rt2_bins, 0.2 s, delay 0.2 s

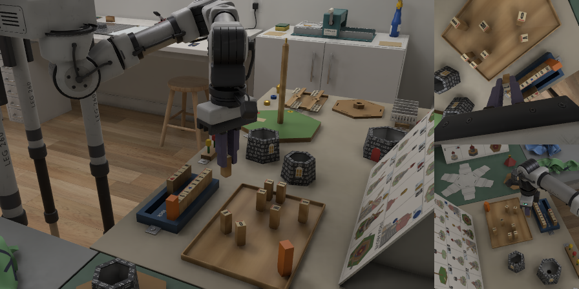R 669 -45 112, 1 0 -100, -43 -90 0, 15. Camera 987 -705 495, -41 80 -43, 89 46 0

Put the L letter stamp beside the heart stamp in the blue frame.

0 97 115 128 129 126 53 255
